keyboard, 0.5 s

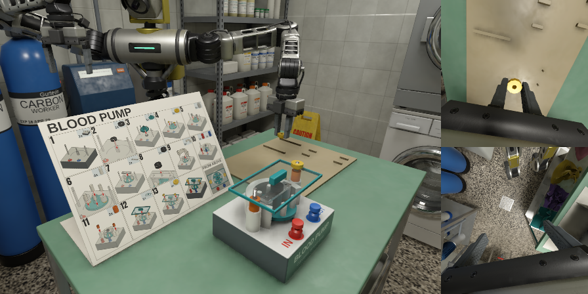R -462 126 879, 0 100 0, 99 0 -13, 110. L 208 321 859, -1 100 0, 68 0 -73, 27. Base. Camera 440, 0 40 92, 100 -1 0

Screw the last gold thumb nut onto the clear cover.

R> w1 L> a1 s1 x27 B 0 0 -9.0
